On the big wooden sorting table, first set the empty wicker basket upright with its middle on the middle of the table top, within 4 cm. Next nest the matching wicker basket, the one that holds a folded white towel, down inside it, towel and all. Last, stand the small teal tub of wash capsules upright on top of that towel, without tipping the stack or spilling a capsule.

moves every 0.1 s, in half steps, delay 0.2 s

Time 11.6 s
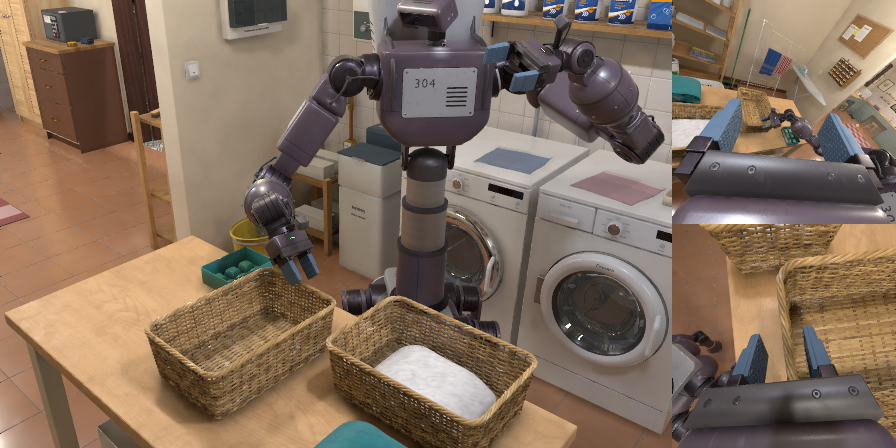C525 R481689556544573448433488427045e454671665 L583568568407507464464465587094e685622615

hold
R500500500
R500500500500500500460
R500500500500500500460
R500500500500500500473
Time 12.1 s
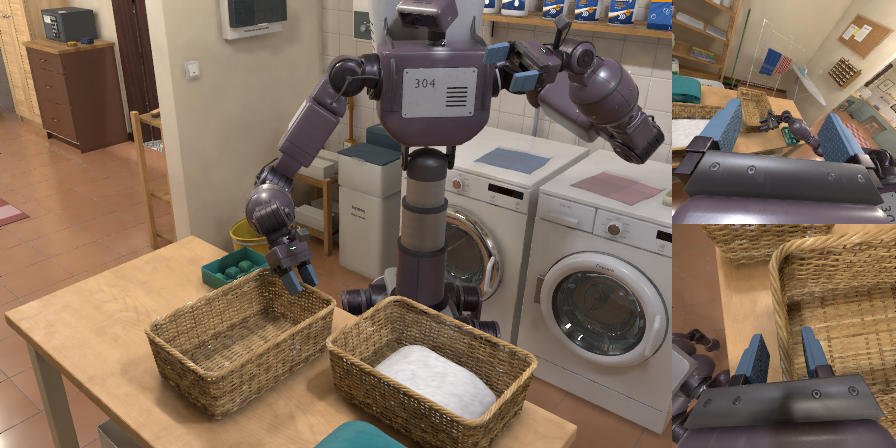C525 R481693555543574448432488427034e455672664 L583568568407507464464465587094e685622615

hold
hold
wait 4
R504488501
R509478501
R516484501
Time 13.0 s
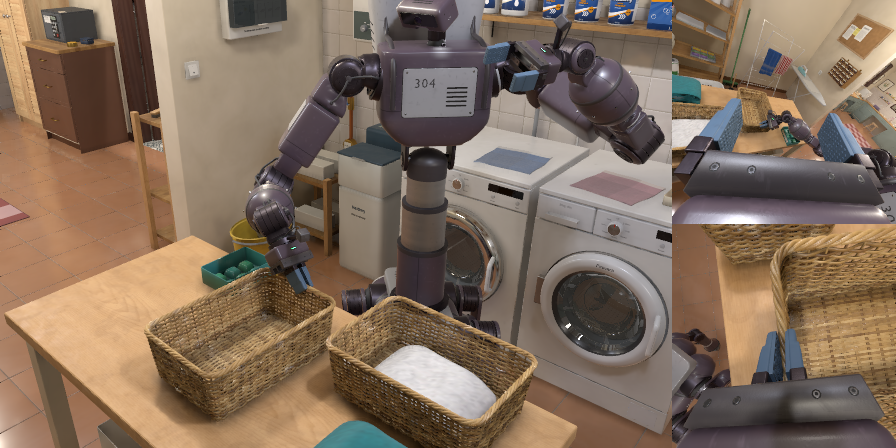C525 R481693555543574448432488427008e454672664 L584569568407507464464465587094e685622615

R519500501
R516514501e515512506
R506516502
R502512501
hold
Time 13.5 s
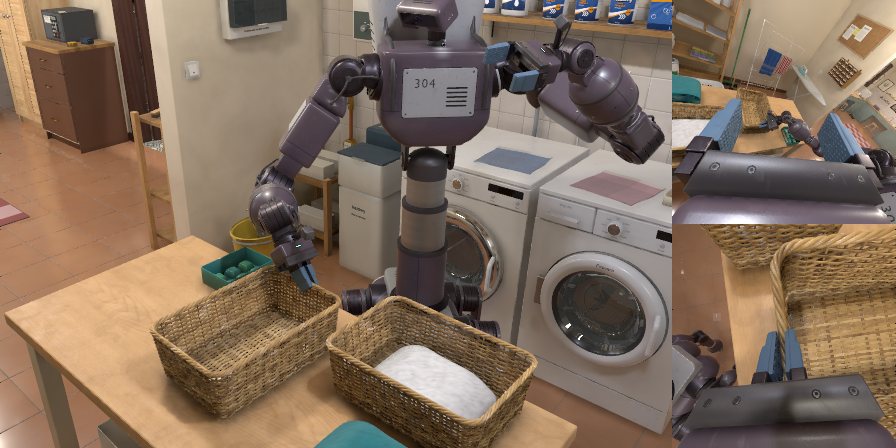C525 R485693555542574448432488428008e456673665 L583568568407507464464465587094e685622615

hold
R500504500500498500530
hold
hold
hold
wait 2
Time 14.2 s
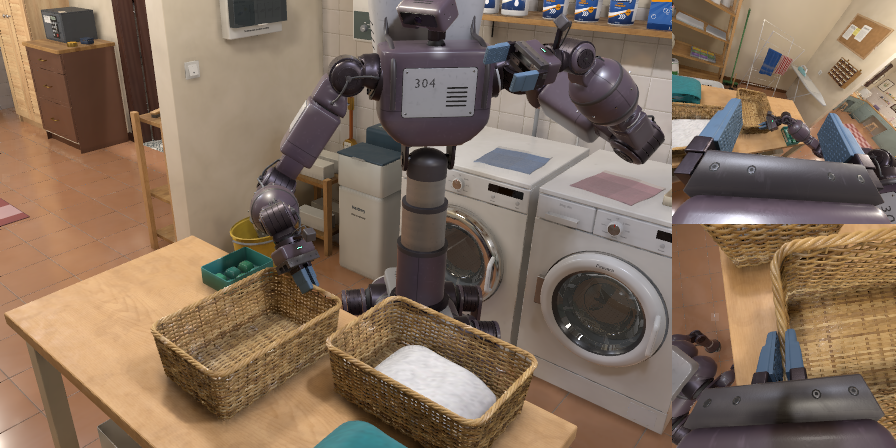C525 R485693555542574448432488428022e456673664 L584568569407507464464465587094e685622615

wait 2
R500500500
R499484502
R497460505
R491434509
R490422510
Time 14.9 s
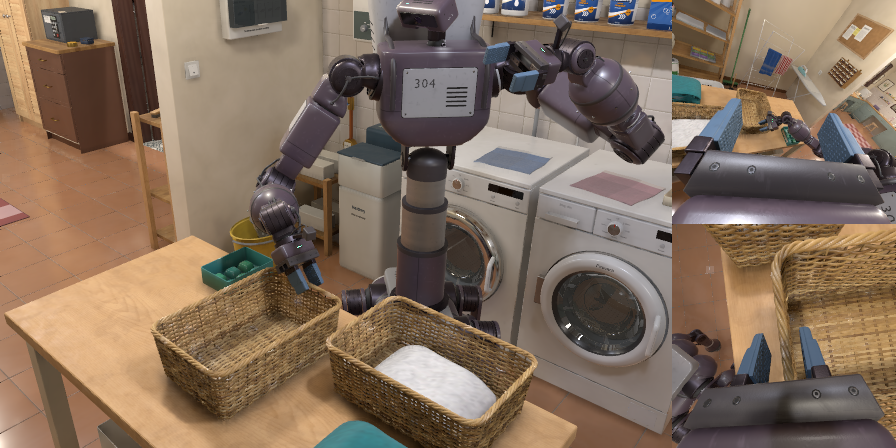C525 R484690556543574448432488427038e455672664 L583569568407507464464465587094e685622615

R491430509e481484492
R495450507
R499474504
hold
hold
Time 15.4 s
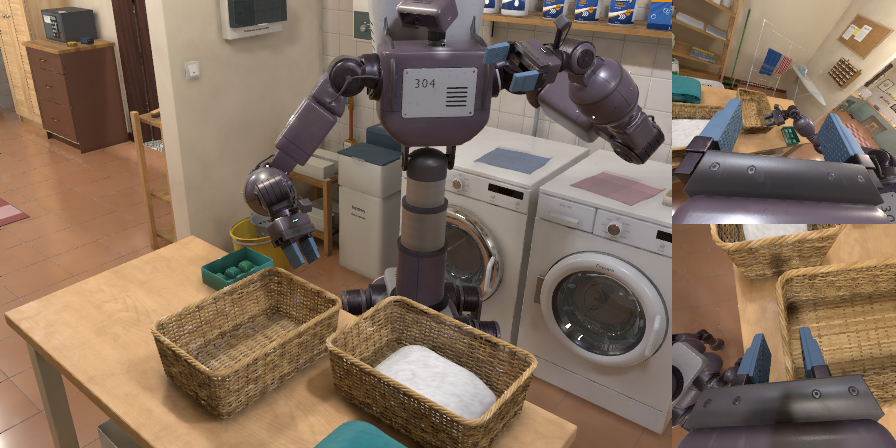C525 R483675558543574448432488427038e451669663 L584569568407507464464465587094e685622615

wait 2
R504498498498498499500
R512496496497496498500
R525492493496492495500
R536488491493488493500e500496486
R544484487492484490500e498494482
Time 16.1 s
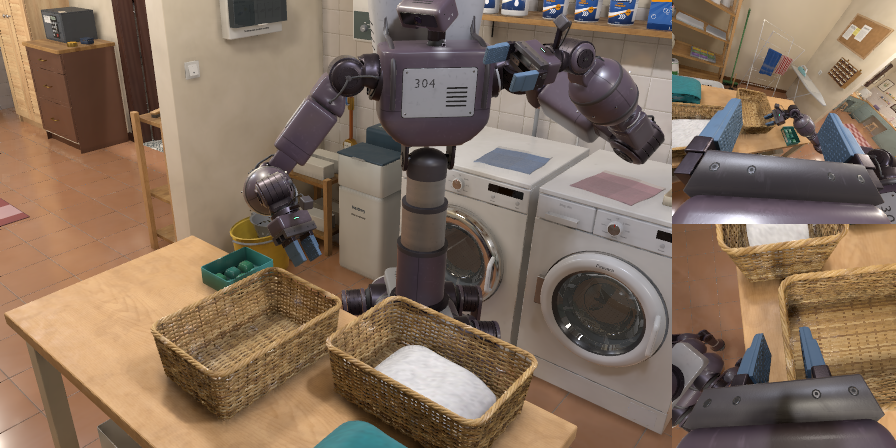C525 R485675557545572448434488426038e451669662 L583568568407507464464465587094e685622615

R551478487489482488500e499494480
R562474485489480485500e503494475
R569470485485478482500e504494473
R576464485482474480500e505492469
R580460488482474477500e506492467
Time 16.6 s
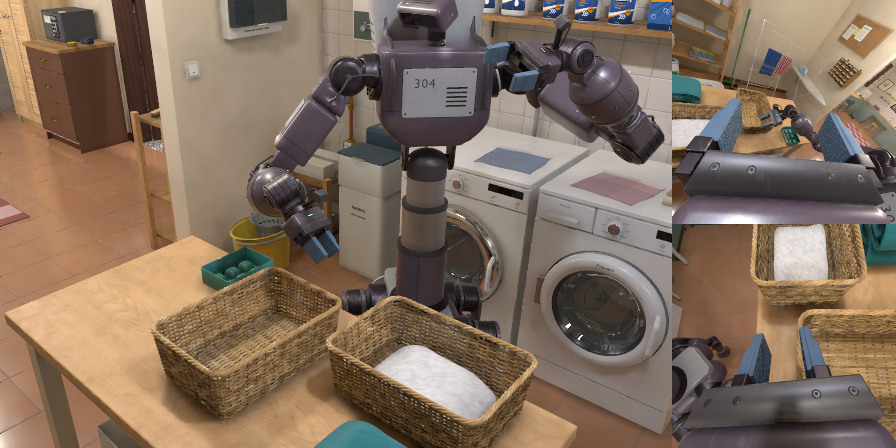C525 R499669553561561450445487417038e451667656 L584568568407507464464465587094e685622615

R584454488480474476500e505490465
R586450489481474475500e506488460
R587444490481474472500e507486459
R587440490480476469500e508484457
R586438492481478467500e509484455
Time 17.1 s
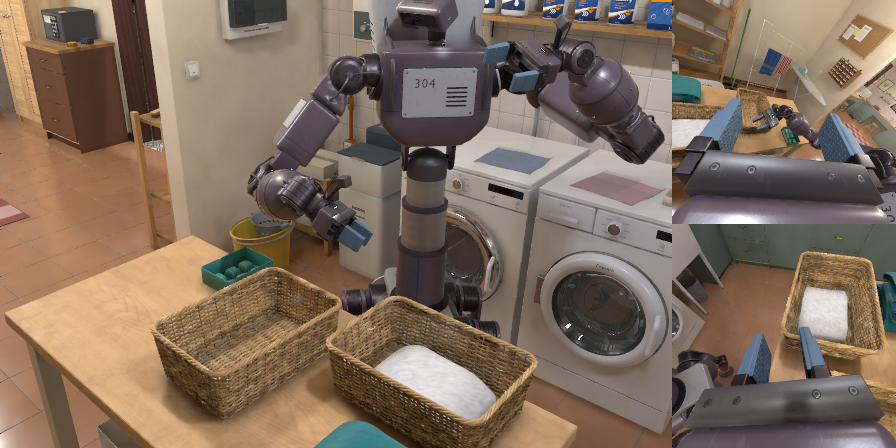C525 R520657550582539458462483409038e453665647 L584568568407507464464465587094e685622615

R583438493481480467500e508482454
R579436492484484467500e509480452
R575436491487488466500e509476452
R570438488489492468500e512474452
R565442484490496469500e512472452
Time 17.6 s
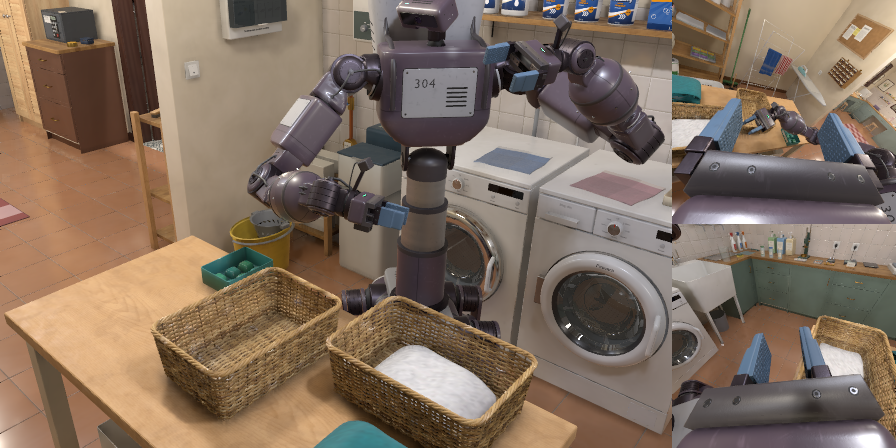C525 R540642548594508468470479407038e455660635 L583569568407507464464465587094e685622615

R560448481495500472500e512472452
R556454476498502474500e512470452
R551462472502506477500e513466453
R547470467505510482500e513464453
R544482465509514487500e512462455
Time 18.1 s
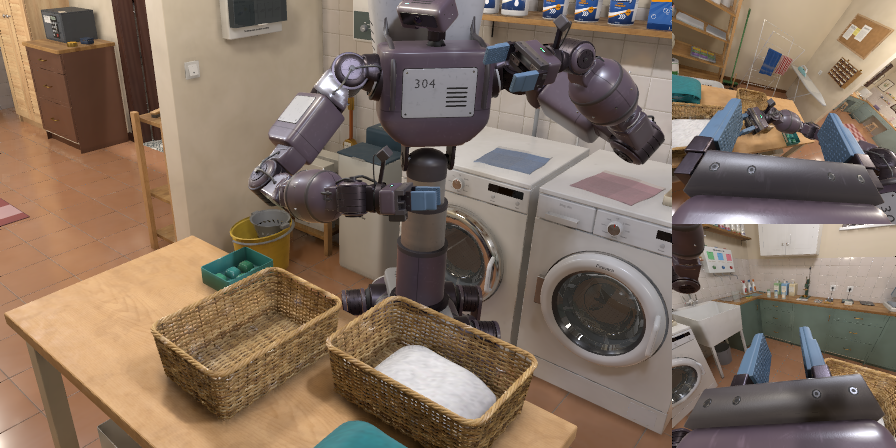C525 R555630542593485468465482408038e458652623 L583568568407507464464465587094e685622615

R542492461510516492500e514462456
R537502458514516498500e513460458
R534512458515518503500e513460460
R530522460517520507500e512458462
R526530460518520513500
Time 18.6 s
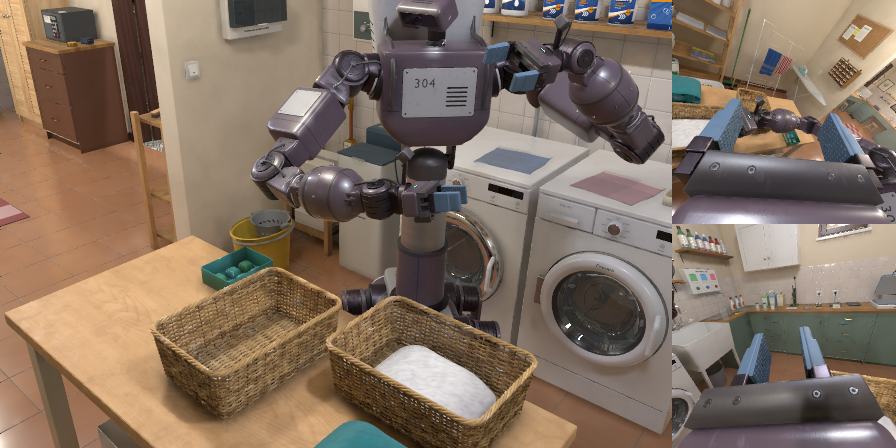C525 R565628533587484454452493412038e462643612 L584569568407507464464465587094e685622615

R522538462519518518500
R517542465519516521500
R512548469520516524500e509456470
R506550475520516527500e510458472
R502556480521514529500e510460475
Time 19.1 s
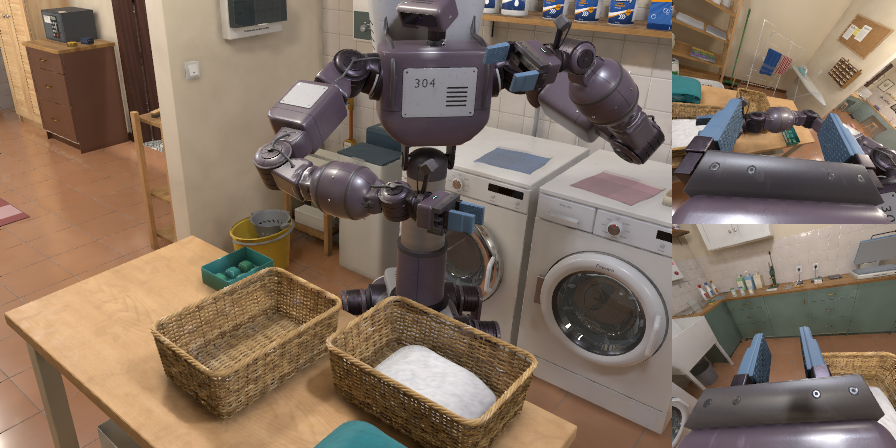C525 R570638523580504440440498420038e465632604 L584569568407507464464465587094e685622615

R497552483520512531500e509458477
R494554488520508531500e511462478
R491550491518506530500e508462481
R487548494518506530500e510464482
R485542497518506527500e509466484
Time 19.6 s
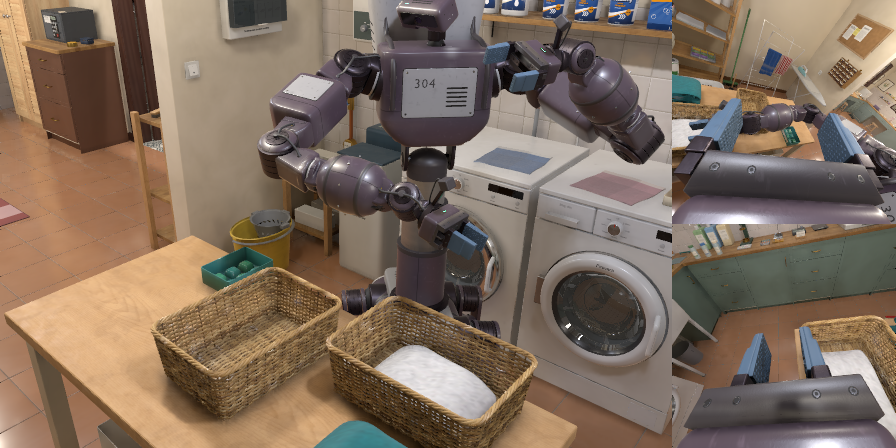C525 R569651520569534436434494425038e468623599 L584569568407507464464465587094e685622615

R483538500516504526500e508468486
R483536503516502523500e505472489
R483530503514502522500e508474489
R483526503512502518500e506480492
R485522504510500517500e505482493
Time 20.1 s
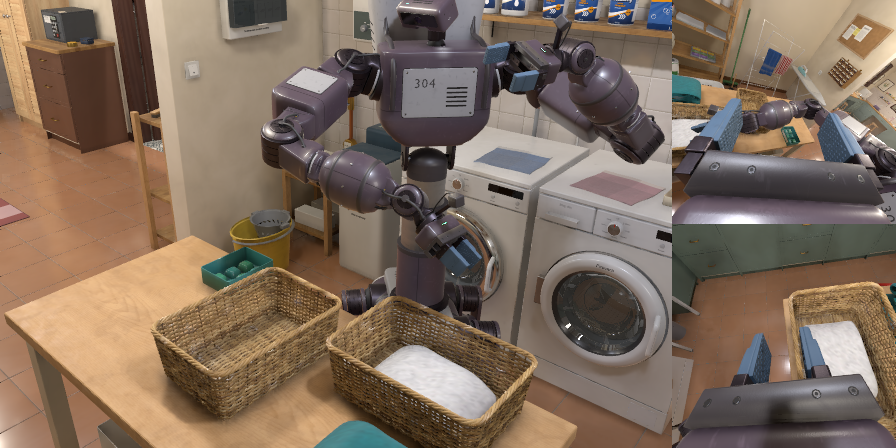C525 R565660520557556440433490426038e470616595 L583569568407507464464465587094e685622615

R488518504508500513500
R490512503508500510500
R493510503505500506500
R496504502504500505500
hold
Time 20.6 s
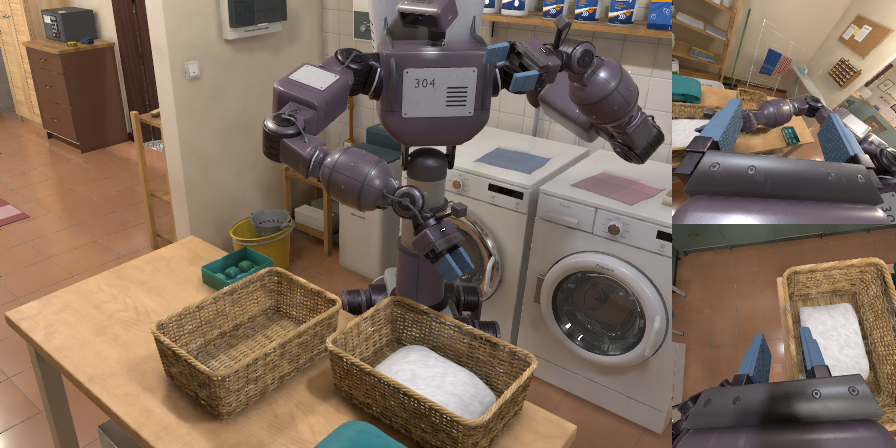C525 R562664520551566444434488426038e470612594 L584569568407507464464465587094e685622615

R500500500
hold
hold
R502520494502500501506
R506546485505502503516
R510578475507502507500
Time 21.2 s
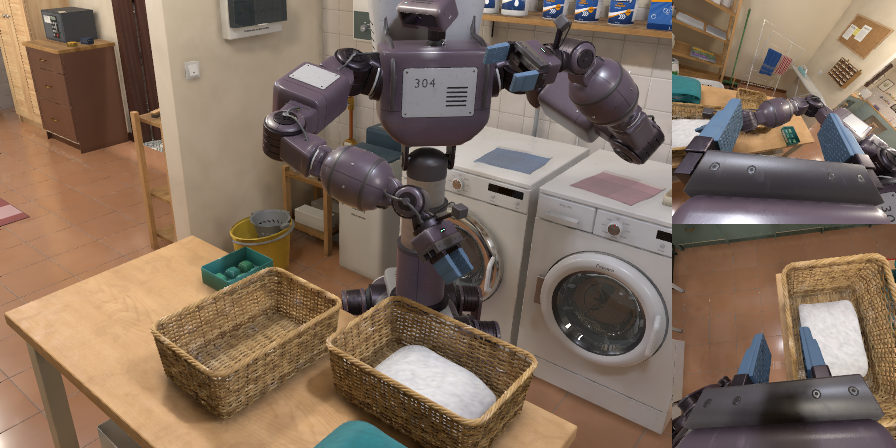C525 R562665520550567445434488426038e471612594 L583568569407507464464466587094e685622615

R513594470508502510513
R515598472506502509500
R516588477504502505492e562524488
R513568482e554506486
R509548487e542496488
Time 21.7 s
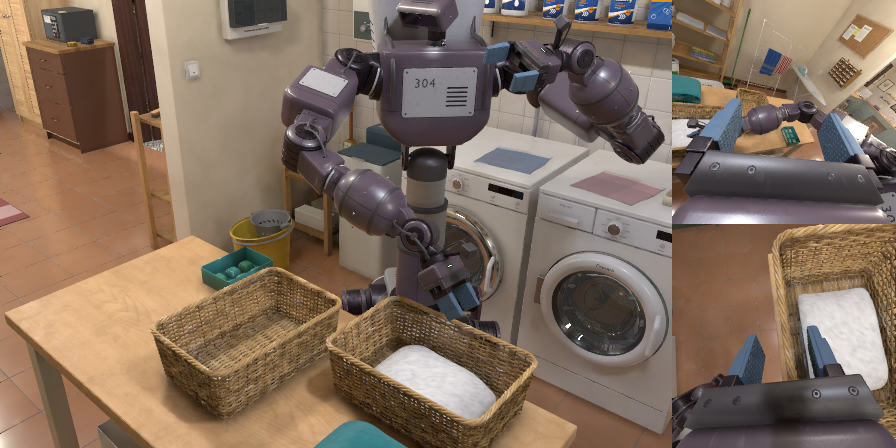C525 R565687514544573448434488426046e485619591 L583569568407507464464465587094e685622615

R505526493
hold
hold
R501504498500500500460
R501504498500500500460
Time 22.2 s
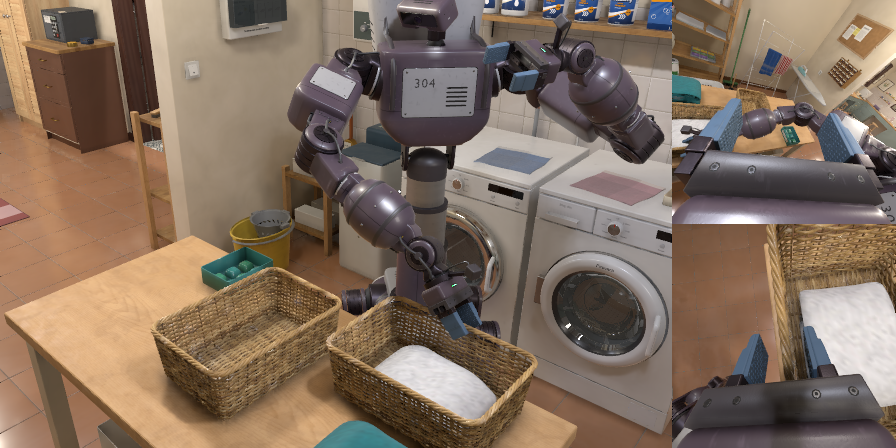C525 R566693512544573448434488426046e491619589 L583568569407507464464466587094e685622615

R501504498500500500460
R500504500500500497460
hold
hold
hold
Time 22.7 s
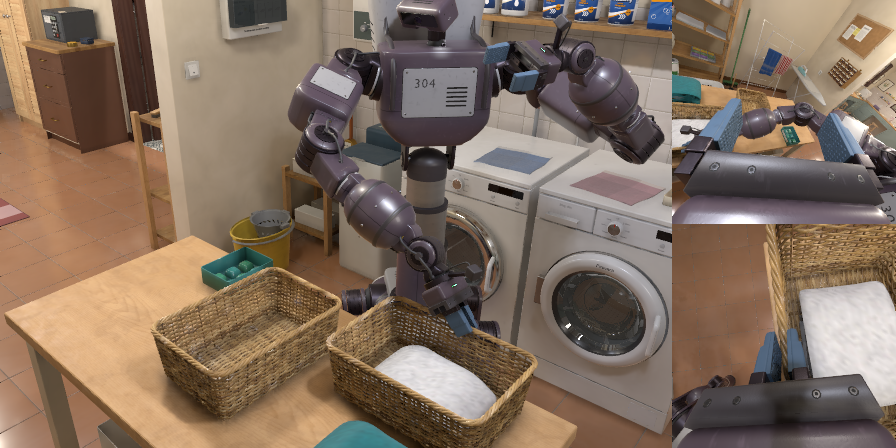C525 R566693512544574448433488426008e491619589 L584568569407507464464466587094e685622615

hold
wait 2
R500484500
R500462500
R497426498500500500500
R492402497496502502500
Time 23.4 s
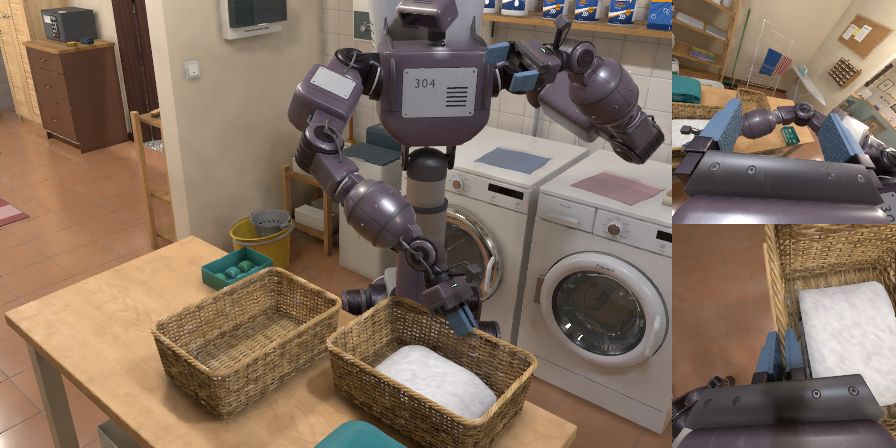C525 R566692513544574449433489426008e490617589 L584569568407507464464465587094e685622615

R485380497495506504500
R476380496495510504500
R460382491495516504500
R448394490495522504500
R430418488495530504500
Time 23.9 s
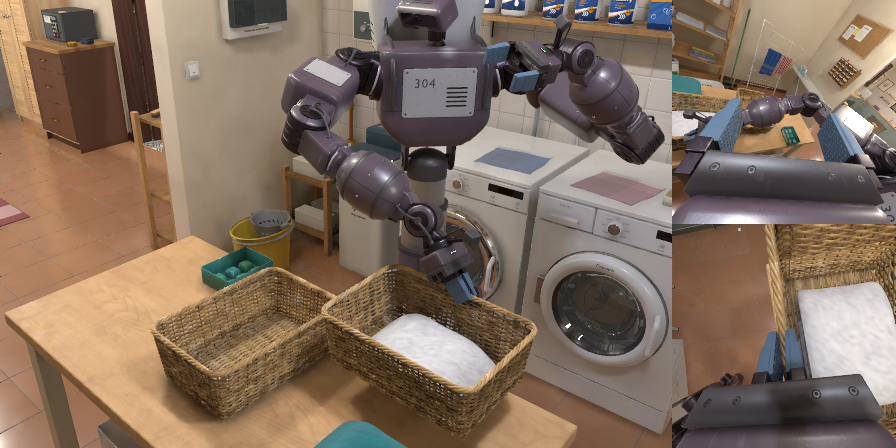C525 R563668512541574447429490431008e480601589 L583569568407507464464465587094e685622615

R420446488495536504500
R412474487496540502500
R413488488498540503500
R413496488498540503500
R415496489498540503500
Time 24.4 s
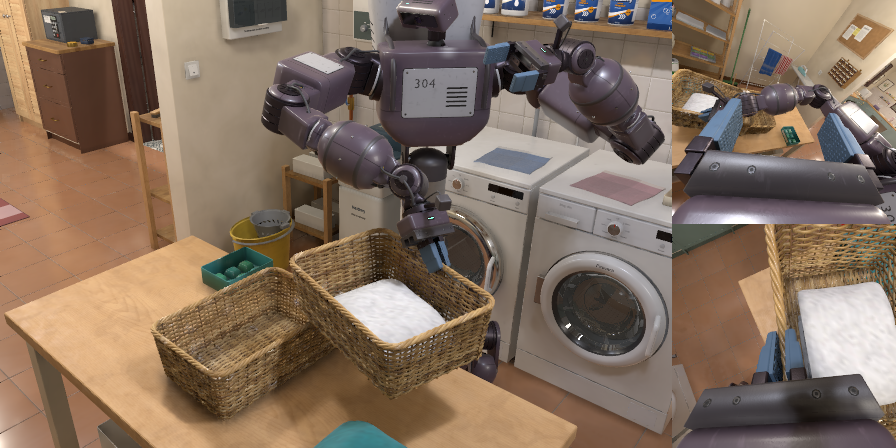C525 R545653509524574437411490455008e469595592 L583569568407507464464465587094e685622615

R414498491498540503500
R414496491499538504500
R414496491499538504500
R414494491498540506500
R415498492500540507500
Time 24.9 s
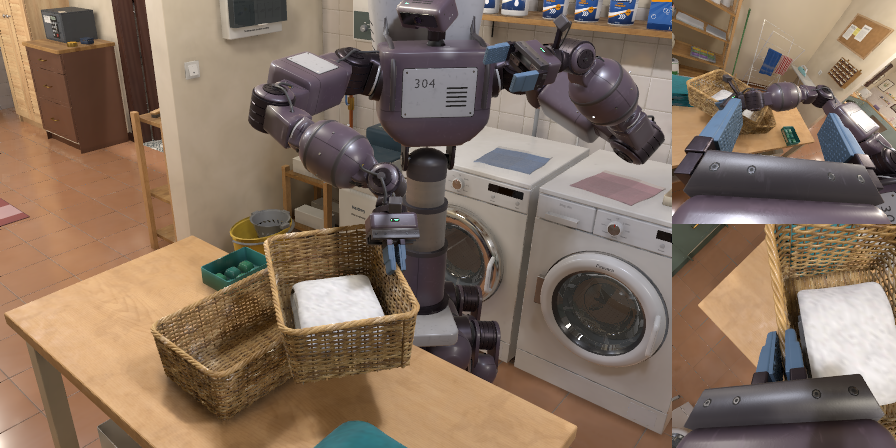C525 R523653507501574433401491489008e462596596 L583569568407507464464465587094e685622615

R415498492501540506500
R413498492499538504500
R414498493499540504500
R413496495501540506500
R416496495502540504500
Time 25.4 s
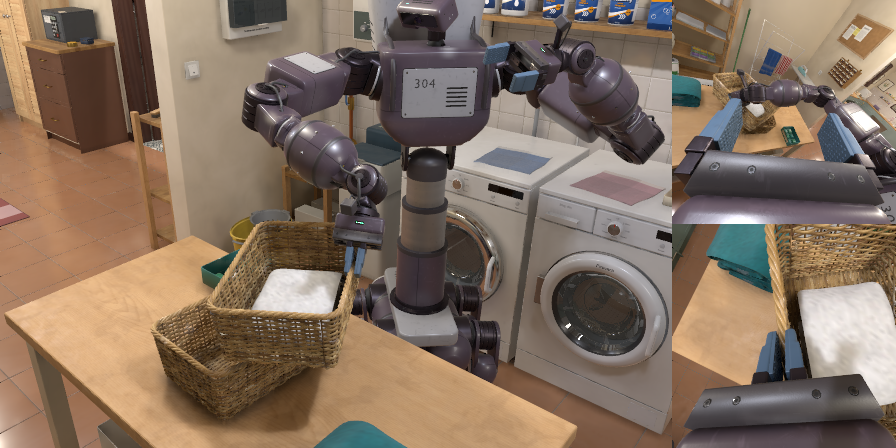C525 R501653505477574436403490524008e459596598 L583569568407507464464465587094e685622615

R414496493502540504500e501492498
R417498493502538504500
R425496496504536505500
R435498498503532507500
R452496498501524506500
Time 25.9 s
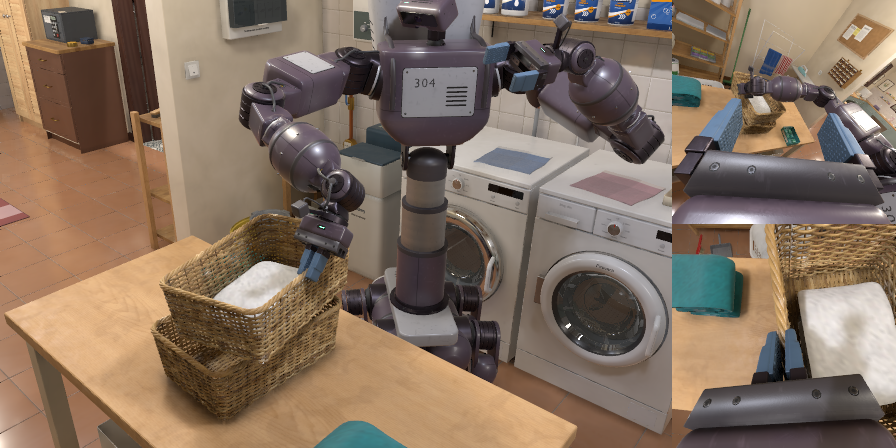C525 R480653503456574449418491556008e458596599 L583568568407507464464466587094e685622615

R467496499502514504500
R482496502
R493496503504502505500
R500498503505502506500
hold
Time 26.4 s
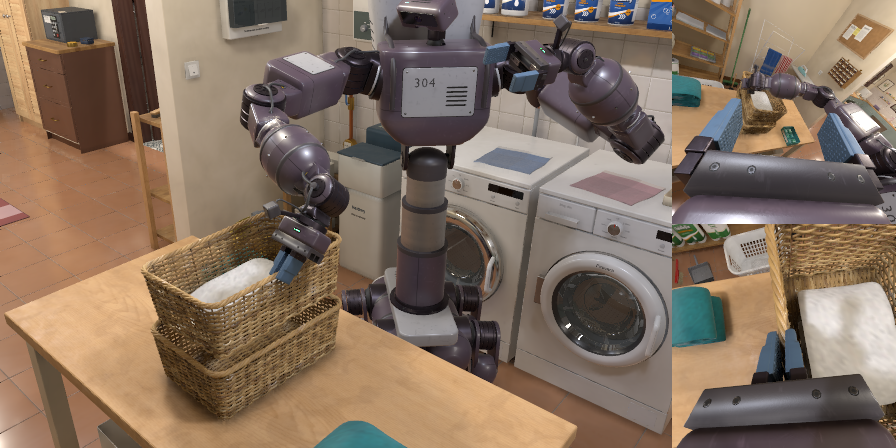C525 R471653503449574456427490568008e459597598 L583569568407507464464465587094e685622615

R502496501
hold
hold
hold
R500496503504500505500
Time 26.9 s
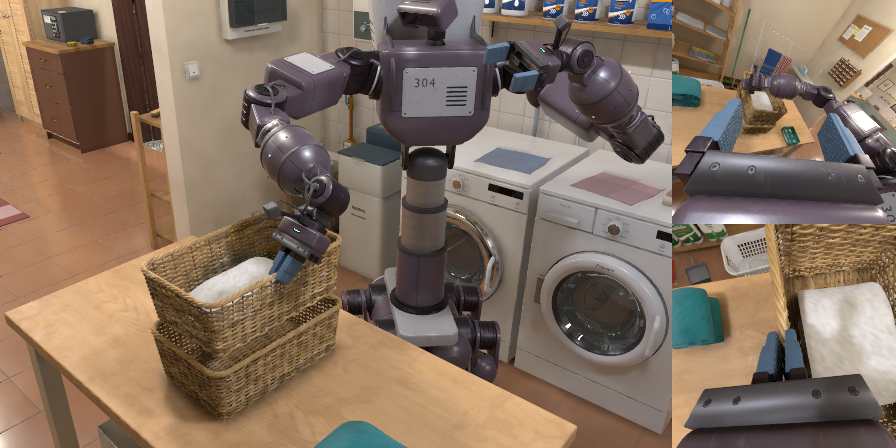C525 R471653503447574457428489569008e459597598 L583569568407507464464465587094e685622615

hold
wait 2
R502510501
R502524501
R500544503505500503500
R499550502
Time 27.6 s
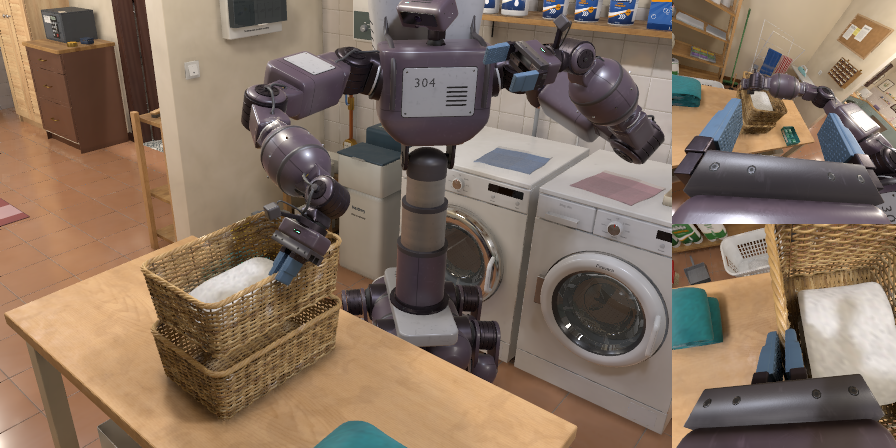C525 R471656503447573457428488569008e460598598 L583569568407507464464465587094e685622615

R500556503
R502556501
R502556504
R500548503
R503536502
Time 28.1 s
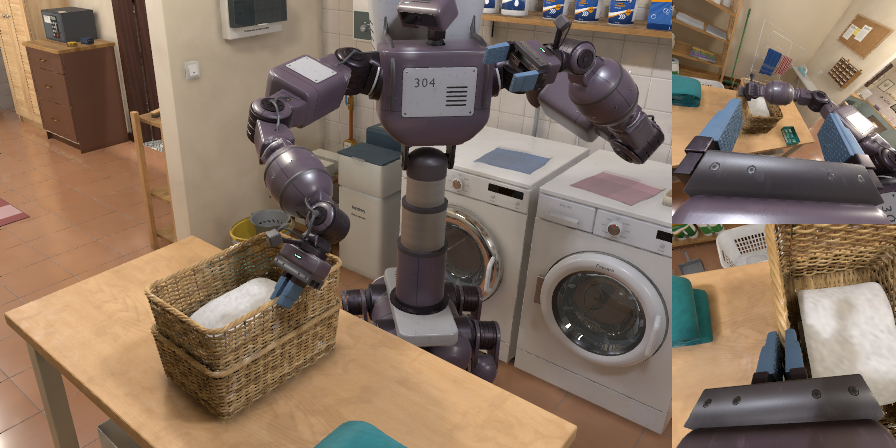C525 R470670503447573458428488569008e463606597 L583569568407507464464465587094e685622615

R503522502
R502512501
hold
hold
hold
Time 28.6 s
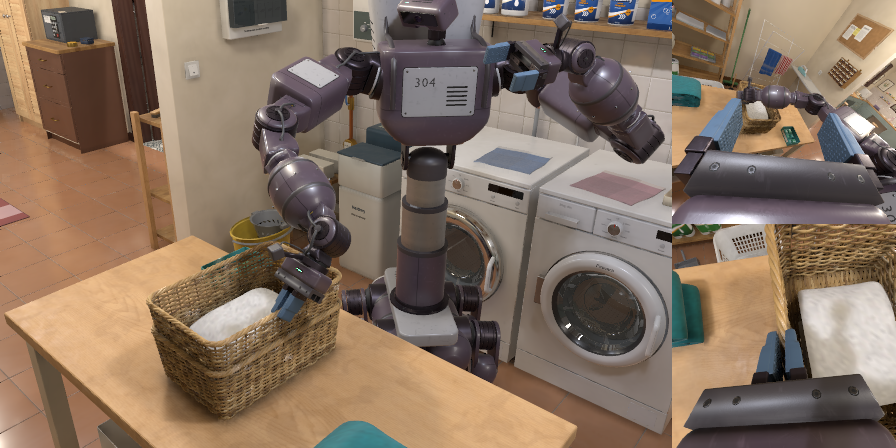C525 R471675503446572458429487569008e465609596 L584568569407507464464466587094e685622615

R500512503501500496530
hold
hold
hold
hold
R500508500
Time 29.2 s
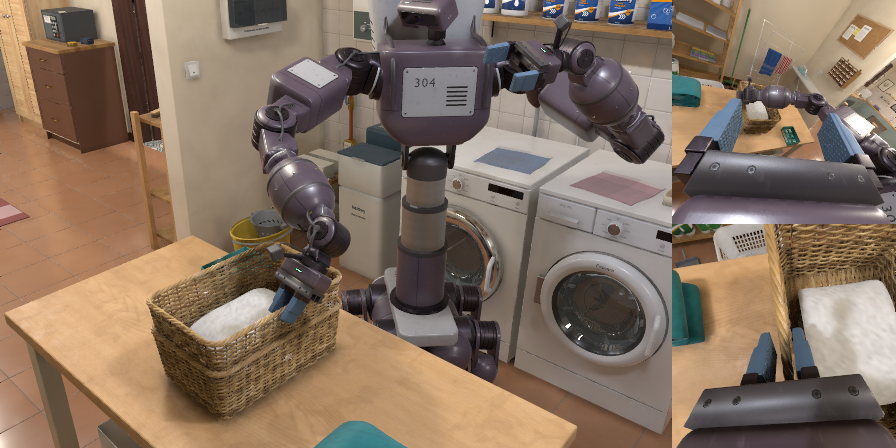C525 R471675503447574458428488569037e465609597 L583568569407507464464466587094e685622615

hold
hold
hold
R499486502
R499460502
R498422503497500500500
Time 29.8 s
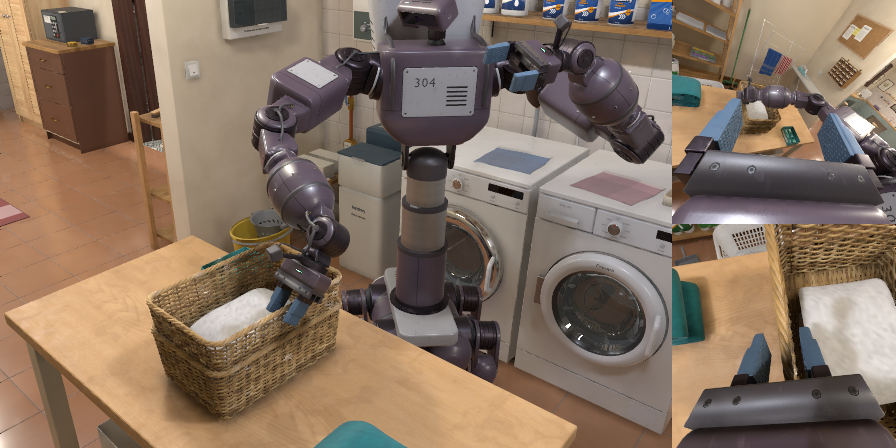C525 R471675503447574458428488568038e464609597 L584569568407507464464465587094e685622615

R497406515e466442510
R488422548497500500500e441438532
R480458584497500500500
R470486609496500499500
R472498617496500499500
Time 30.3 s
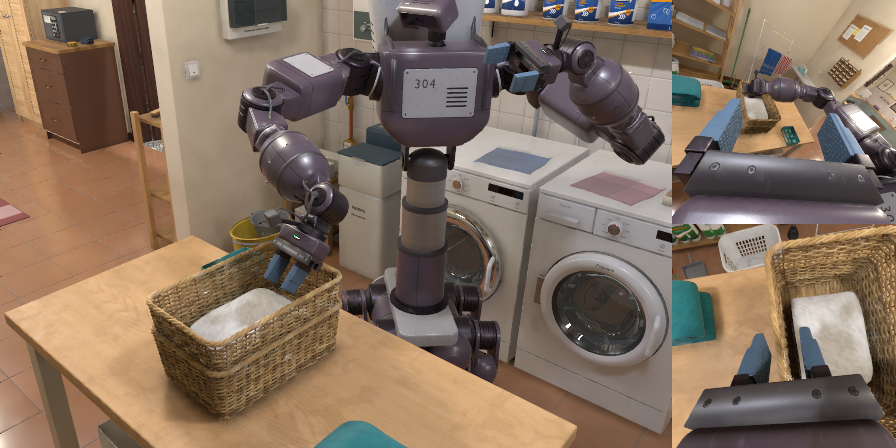C525 R469657511447573456428489569038e452597603 L584568568407507464464465587094e685622615

R472502620496498499500
R473502618496498499500
R470504619496500499500
R470504619496500499500
R472504620496500499500
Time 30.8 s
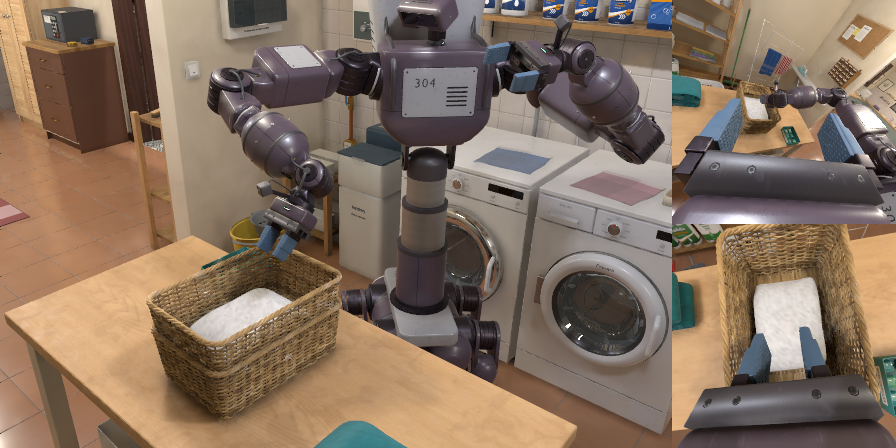C525 R462657540448571452427492568038e434591622 L583568568407507464464465587094e685622615

R473504618496500499500
R472504620496500499500
R472502620496500499500
R472502620496500499500
R473506615496500499503
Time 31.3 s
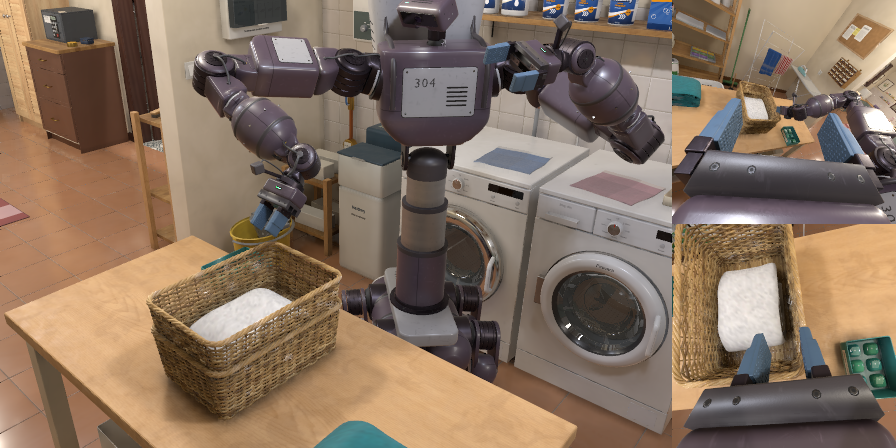C525 R455657569448568448427496568038e422584643 L583568568407507464464465587094e685622615

R476526608
R477550599497500500505
R481574587496500499500
R482586575496500499504e494526508
R484590567e496534495
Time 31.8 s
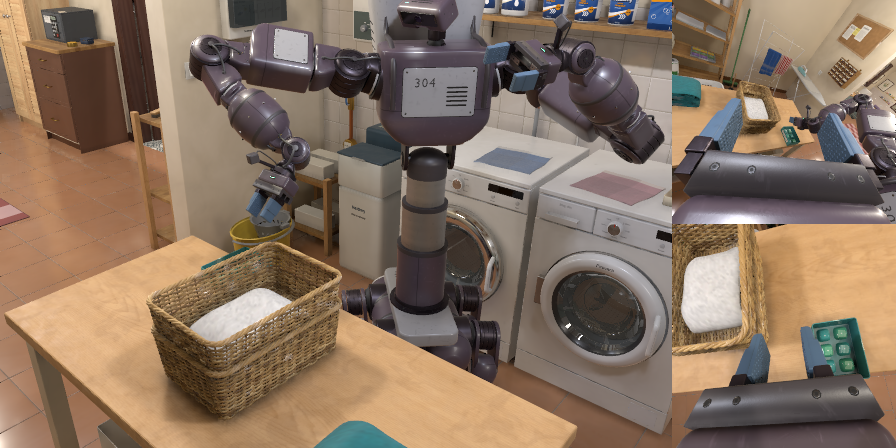C525 R449665595448566445426498568043e418580658 L584568568407507464464465587094e685622615

R486582561498500499500
R490566549
R493546534
R496522517
R498508506500500500500
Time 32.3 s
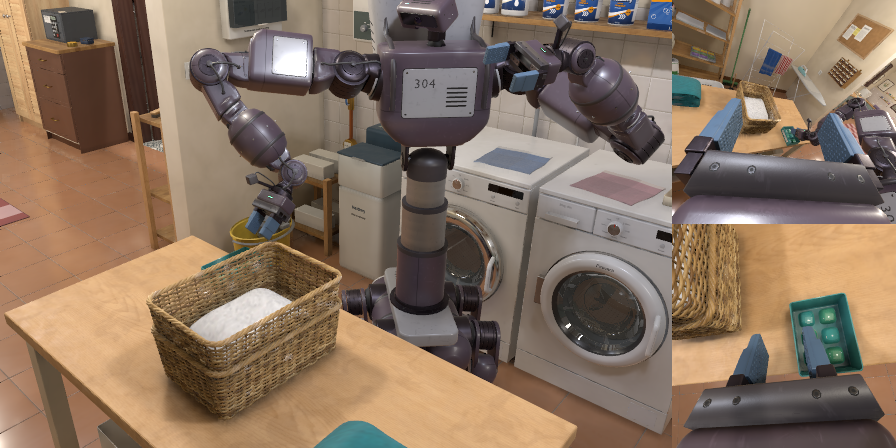C525 R446684609449565444426500567044e417589658 L583568569407507464464465587094e685622615

hold
hold
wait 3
R500500497
hold
hold
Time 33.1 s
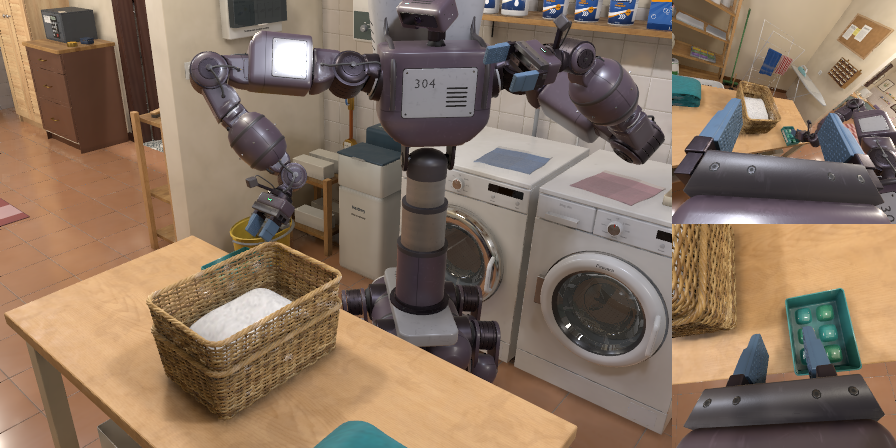C525 R446685610449565444426500567044e417589658 L584568568407507464464465587094e685622615

hold
R495520494
R489542488501500498500
R482568480504500498500
R477582477505500496495
